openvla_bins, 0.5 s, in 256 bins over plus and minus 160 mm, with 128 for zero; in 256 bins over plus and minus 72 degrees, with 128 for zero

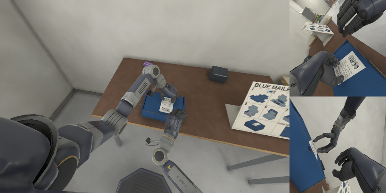R 185 106 636, 69 -21 69, -12 -98 -17, 20, tips 15 29 124, 21 64 126, 4 65 125, -13 65 121, -27 67 109. L 144 22 743, 4 52 85, -96 -23 18, 38, tips 15 -21 124, 21 -75 126, 4 -72 125, -13 -73 121, -27 -75 109. Base. Camera 1480, 0 -62 -79

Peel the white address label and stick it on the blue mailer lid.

190 138 99 119 108 100 53 128 128 128 128 128 128 128 128 128 128 128 128 128 128 128 124 144 117 128 127 128 95 128 127 128 128 128 128 128 128 128 128 128 128 128 128 128 128 128 128
